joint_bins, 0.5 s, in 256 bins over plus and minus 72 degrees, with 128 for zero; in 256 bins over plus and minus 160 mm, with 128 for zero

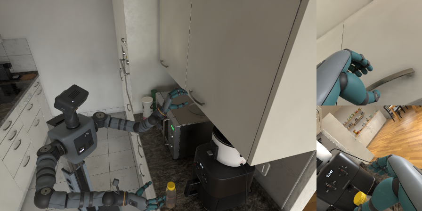R joints 94 39 -110 86 -36 -17 -143, 638 -37 218, 35 93 -14, 94 -35 0, 90, tips 15 -6 125, 21 99 126, 4 99 125, -12 100 122, -28 100 105. L joints 71 29 -28 83 -59 -45 65, 617 321 546, 79 59 16, 13 10 -99, 45, tips 15 -17 124, 21 -77 126, 4 -77 125, -12 -77 122, -27 -80 109. Torso joints 770. Camera 929 -511 1025, -43 74 -51, 87 50 -1

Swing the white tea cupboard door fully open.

128 128 128 128 128 128 128 237 128 128 128 128 128 128 128 128 128 128 128 128 128 128 128 143 124 127 118 136 132 119 119 128 128 128 128 128 128 128 128 128 128 128 128 128 128 128 91
